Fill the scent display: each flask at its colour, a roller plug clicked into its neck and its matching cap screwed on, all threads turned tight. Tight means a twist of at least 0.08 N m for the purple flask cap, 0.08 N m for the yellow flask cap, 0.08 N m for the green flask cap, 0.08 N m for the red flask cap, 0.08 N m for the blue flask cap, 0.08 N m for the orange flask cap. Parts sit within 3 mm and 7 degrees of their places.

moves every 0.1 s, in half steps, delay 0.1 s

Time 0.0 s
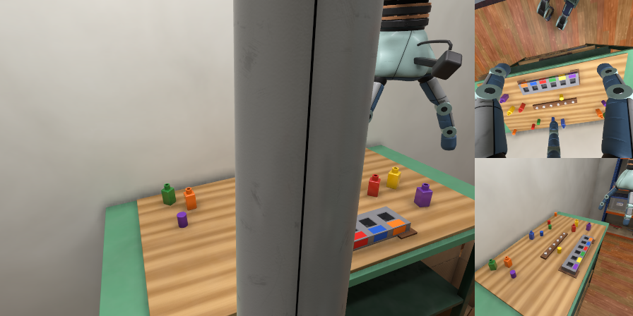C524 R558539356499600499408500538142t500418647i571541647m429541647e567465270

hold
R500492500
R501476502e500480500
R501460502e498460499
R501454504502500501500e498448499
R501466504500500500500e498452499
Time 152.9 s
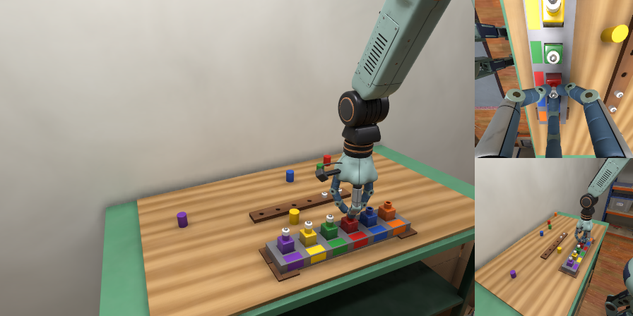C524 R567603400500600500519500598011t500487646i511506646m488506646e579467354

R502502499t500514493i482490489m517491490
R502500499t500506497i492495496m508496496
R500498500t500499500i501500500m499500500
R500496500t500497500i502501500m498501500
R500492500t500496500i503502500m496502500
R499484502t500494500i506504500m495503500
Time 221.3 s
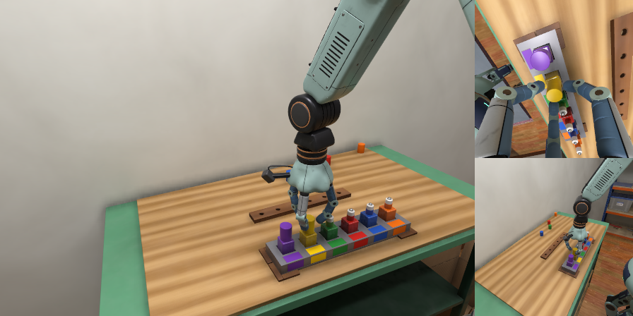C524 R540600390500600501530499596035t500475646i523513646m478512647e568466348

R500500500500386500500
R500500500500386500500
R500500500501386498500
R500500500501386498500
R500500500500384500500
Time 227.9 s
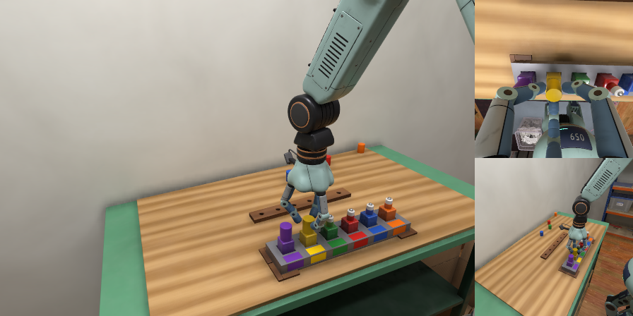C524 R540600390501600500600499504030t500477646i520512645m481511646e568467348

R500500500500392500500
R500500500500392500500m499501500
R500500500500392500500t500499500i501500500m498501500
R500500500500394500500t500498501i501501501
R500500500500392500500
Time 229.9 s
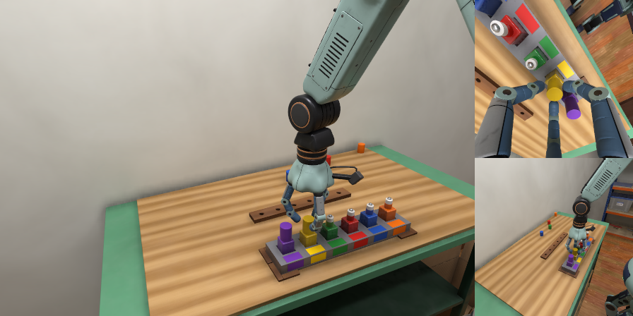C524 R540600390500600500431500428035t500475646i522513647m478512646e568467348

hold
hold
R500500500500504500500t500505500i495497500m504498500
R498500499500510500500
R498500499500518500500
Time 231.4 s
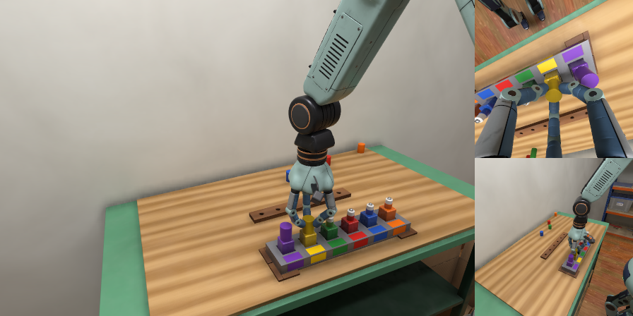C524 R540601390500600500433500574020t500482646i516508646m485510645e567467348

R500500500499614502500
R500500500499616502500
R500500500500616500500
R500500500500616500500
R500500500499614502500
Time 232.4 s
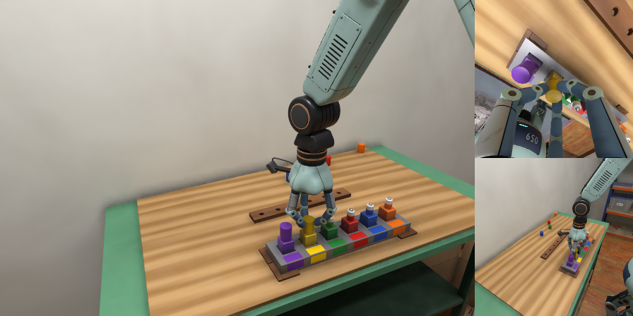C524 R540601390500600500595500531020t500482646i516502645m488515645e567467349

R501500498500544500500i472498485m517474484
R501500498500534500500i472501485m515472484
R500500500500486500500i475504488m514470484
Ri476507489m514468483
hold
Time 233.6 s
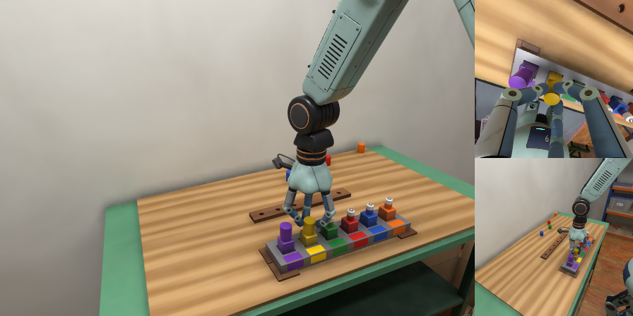C524 R540601390500600500598500521022t500481646i514501644m483518646e567467349

R500488500t500486500i516514502m486503500
R503480509500494500500t500490500i514513502m489500500
R509470526500484500500t500496500i507508501m496498500
R519472554500468500500t500499501i502503501m500497501
R531482589500448500500i500501501
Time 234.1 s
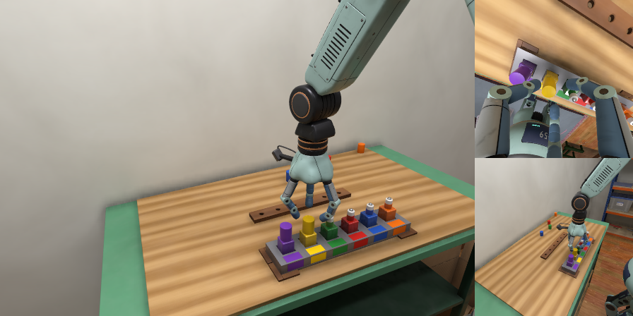C524 R542595396500600500594501533049t500468646i528515646m471518646e570466348

R540492615501436498500
R542498622502432499500m501499500
R543500620502432499500
R541500619502432499500
R541500619502430499500
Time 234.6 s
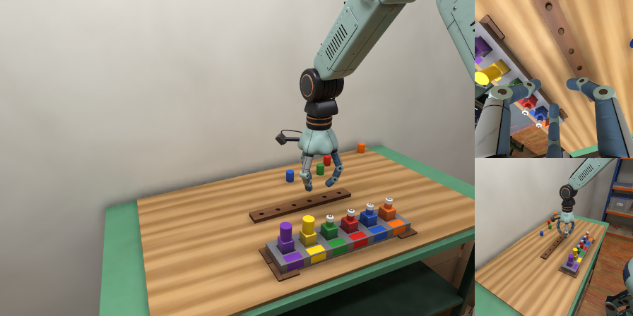C524 R553594428500600500557500582048t500468647i528516647m472516647e573475364

R541502619502432499500
R542502617502432499500
R542500617502432499500
R541500619502432499500
R539502619502432499500
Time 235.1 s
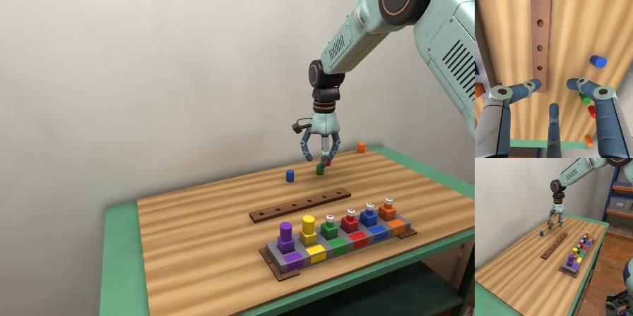C524 R564594460499600500497500600048t500468647i528516647m472516647e578493383

R538516614503432497500
R538538610503432497500
R529556584502440499500
R515564546502452499500
R505550518504468499500
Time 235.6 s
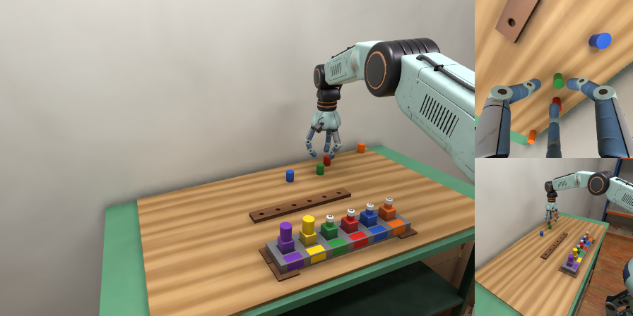C524 R573605484500600501443499582048t500468647i528516647m472516647e581525398

R498522506
hold
R499500502500500500500
hold
R500500500
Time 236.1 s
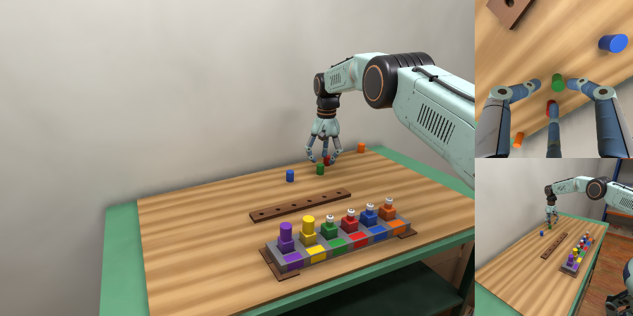C524 R573608485500600502438499579048t500468647i528516647m472516647e581528399

R497508503502500501500t500506500i495498500m505497500
R491528508504498501500
R489538509t500506500i495498500
R494532506t500506500i495497500m505497500
R499520502t500506500i495497500m505497500
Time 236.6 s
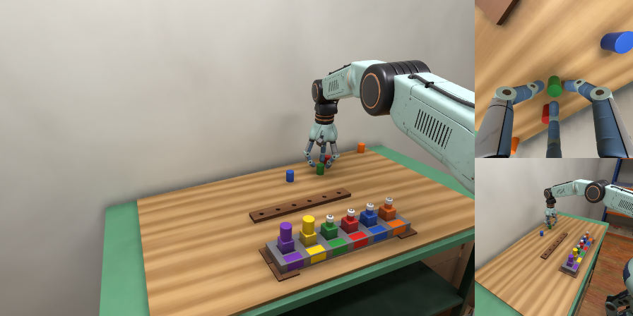C524 R571614486499600503438497578036t500475647i523513647m477513647e581533400

R500510500t500506500i495497500m505497500
R500504500t500506500i495497500m505497500
Rt500506500i495497500m505497500
Rt500503500i495497500m505497500
R500502500t500505498i493496497m507496497
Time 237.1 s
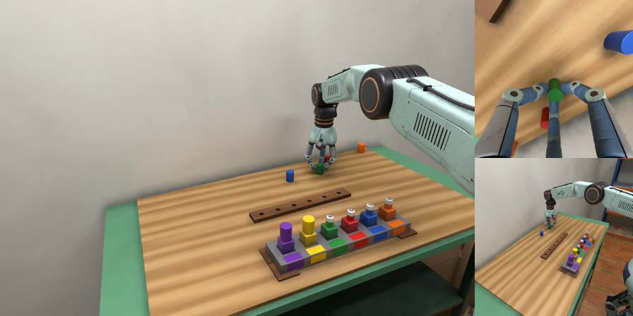C524 R571615486499600503438497578023t500482648i518511648m483510648e581533400

Rt500513493i483490490m517490490
Rt500520488i475485482m525485482
Rt500521487i474485481m526485481
Rt500521488i475485482m526485482
Ri475485483m525486483
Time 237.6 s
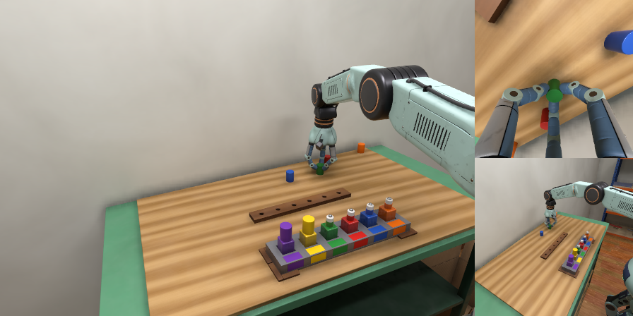C524 R571616486499600503438497578020t500483646i516510646m484509646e581533400

hold
Rt500520489
R500486500500494500500
R501462498500484500500
R500432492501466498500
R497406482501442498500
R491398462498424499500
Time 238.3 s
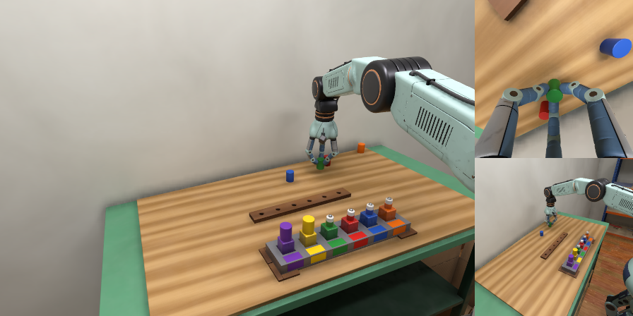C524 R571605485499600504424497565020t500483646i516510646m484509646e581522397

R488412436498422499500
R483438413498420499500
R480466396498420499500
R479490389498422499500
R478498387498422499500
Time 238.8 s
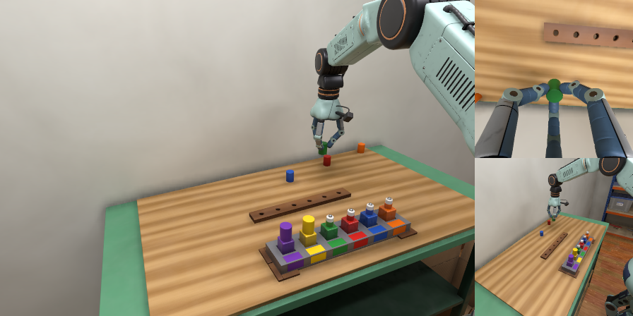C524 R567588464497600503400497496020t500483646i516510646m484509646e580490381

R477500384496420499500
R479500385496420499500
R477502384498420499500
R478502387498422499500
R479500385498420499500
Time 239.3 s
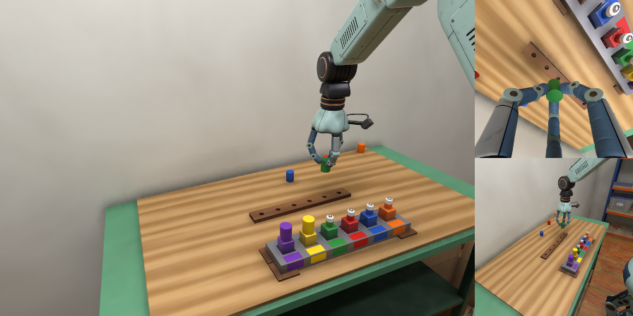C524 R561588433497600500429498429020t500483646i516510646m484509646e578473362

R477500384498420499500
R477502384499420498500
R478504387497420497500
R481508404496432499500
R487518431498448501500
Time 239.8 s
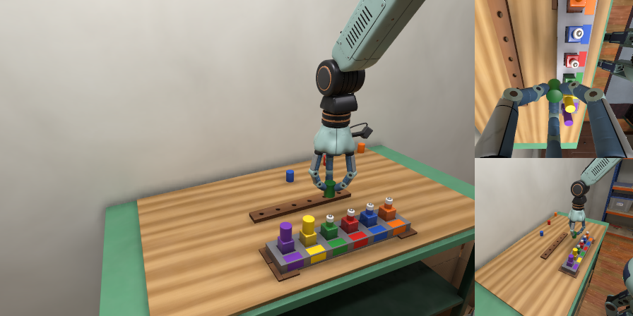C524 R555589402499600498496498400020t500483646i516510646m484509646e577463345

R493520462498468501500
hold
R499502498500498500500i476484483m526486482
hold
hold
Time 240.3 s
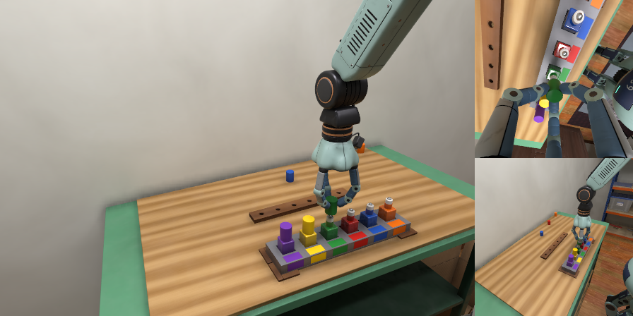C524 R553591394499600497516497401020t500483646i516509646m484509646e576463344

R501502502
R501506504
R501508504
R501510502
R500512500
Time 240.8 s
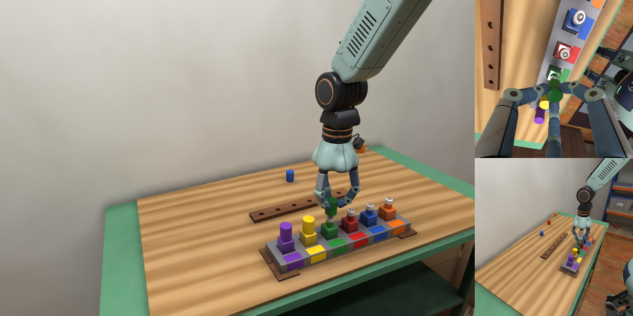C524 R554593395499600497515497401020t500483646i517509646m485509646e576464346

R500512500
R500512500
R500512500
R500512500500510500500
R500510500500530500500
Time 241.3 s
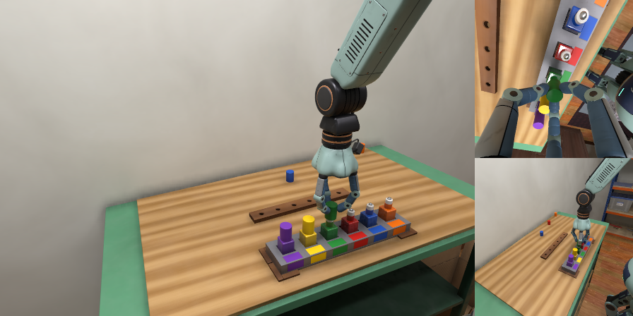C524 R554596395499600497514497401020t500483646i517509646m485509646e575465348

R500510500500554500500
R501508498500576500500
R501508498500594500500
R501506498500608500500
R501506498500614500500i474485483m524485483
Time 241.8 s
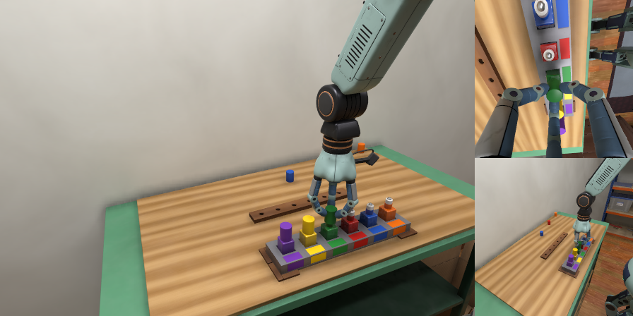C524 R554599395498600498450497413020t500483646i517509646m485509646e575465349

R501506498502616501500
R501506498502618501500
R499504498499618502500
R499502498499616502500
R499502498500618500500
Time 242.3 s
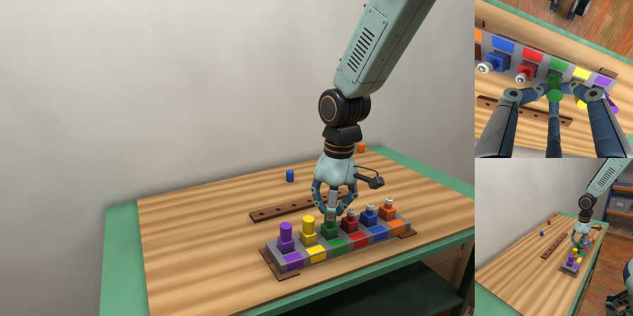C524 R554600394497600501400497504020t500483646i516509646m485509646e575465348

R496502499500620500500
R496502499499618502500
R496502499499618502500
R498502499500618500500
R498502501500618500500
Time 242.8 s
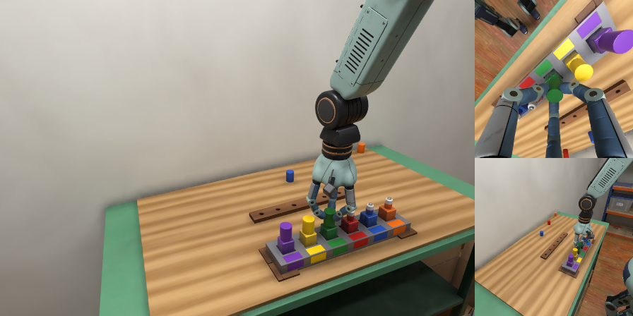C524 R553600394500600503459498591020t500483646i516509646m485509646e573465348

R498502501499620502500
R498502501501618502500
R499502504502618501500
R499502504500618500500
R499502502500620500500
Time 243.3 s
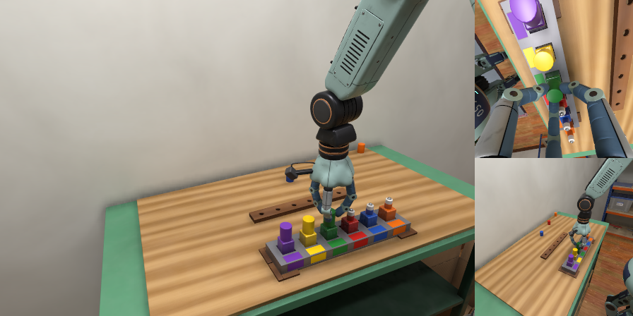C524 R553600395503600501563497577020t500483646i516509646m485509646e572466349

R499502502500618500500
R501502502501618502500
R501502502501618502500
R501502502500618500500
R501502502500618500500
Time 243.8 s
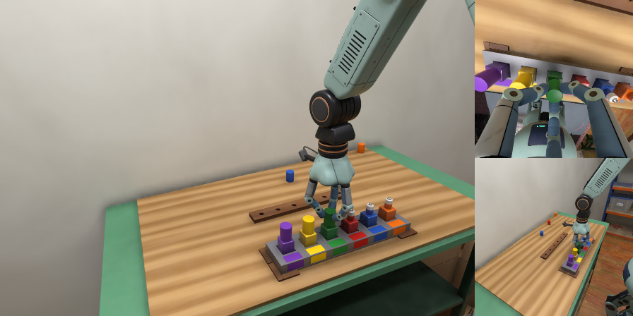C524 R553600395502600498598497478020t500483646i516509646m485509646e573467351

R502502501500618500500
R502502501500592500500
R500502500500544500500
R500502500500512500500
hold
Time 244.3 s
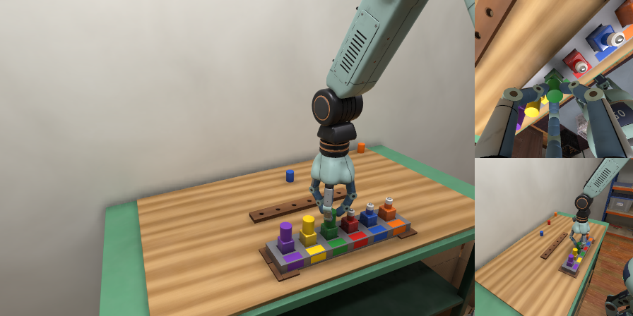C524 R553600395501600496556497417020t500483646i516509646m485509646e573467351

hold
R500500500500494500500t500510495i486492493m513492493
R500498500500486500500t500501500i499500500m501500500
R500498500502462501500t500498500i502501500m498501500
R501498498503436503500t500496500i504502500m497502500
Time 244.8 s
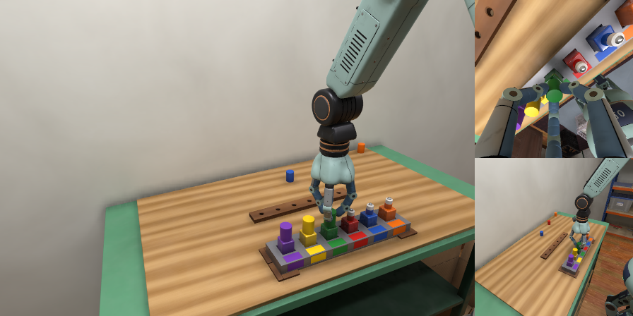C524 R553600395501600497562497422022t500482647i517510647m483510647e573467351

R501498498503410503500t500494499i505502499m496503499
R502498501502394501500t500493500i505502500m496503500
R500500500502386501500t500496500i502501500
R500500500502386501500
R500500500502386501500
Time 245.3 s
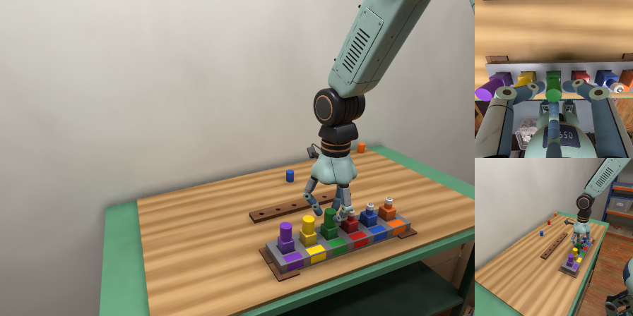C524 R553600395500600499600500501035t500475646i522513646m478513646e574466349

R500500500501384498500
R500500500501384498500
R500500500500386500500
R500500500500386500500
R500500500501386498500
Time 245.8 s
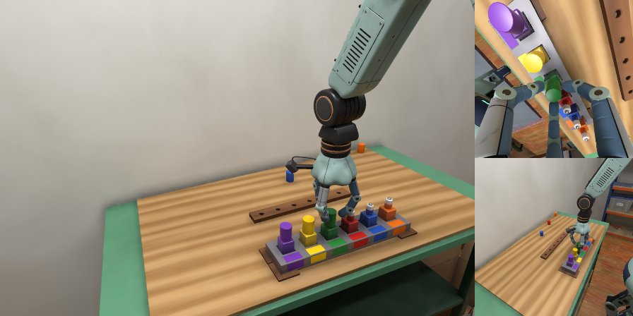C524 R554599395500600500546500589035t500475646i522512646m478513646e574466349

R500500500501386498500
R500500500499384498500
R500500500499386498500
R500500500500386500500
R500500500500386500500
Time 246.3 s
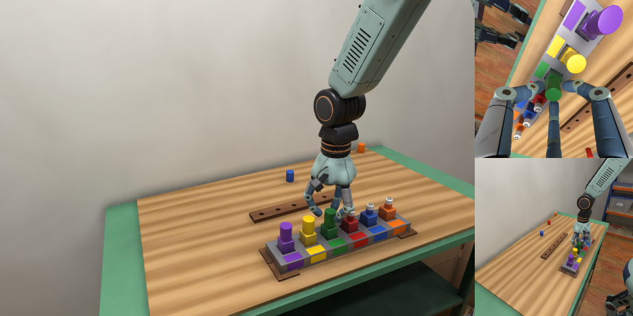C524 R554599395500600500444500583035t500475646i522512646m478513646e574466349

R500500500501386498500
R500500500501386498500
R500500500499386498500
R500500500499384498500
R500500500501386498500
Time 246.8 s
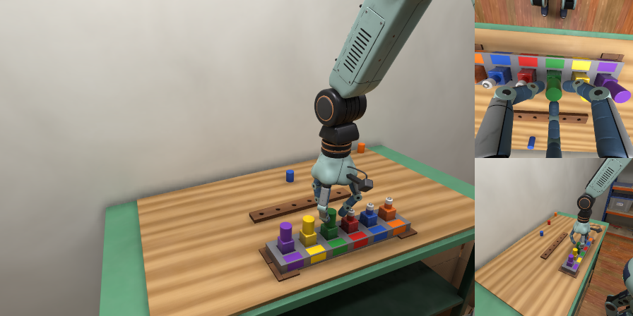C524 R554599395500600500401500489035t500475646i522512646m478513646e574466349

R500500500500386500500
R501500498500384500500
R500502500501386498500
R500500500501386498500
R500500500501386498500
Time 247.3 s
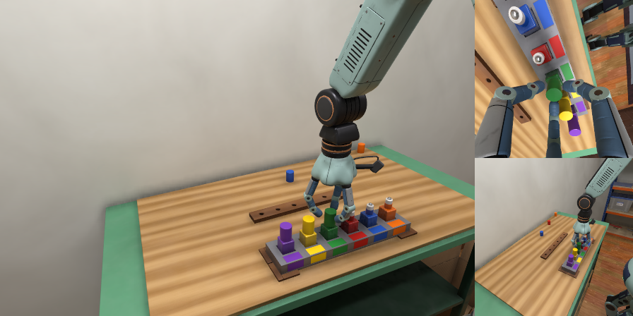C524 R554600395500600500462500407035t500475646i522512646m478513646e574466349

R500500500501394498500
R500500500500432500500
hold
hold
hold
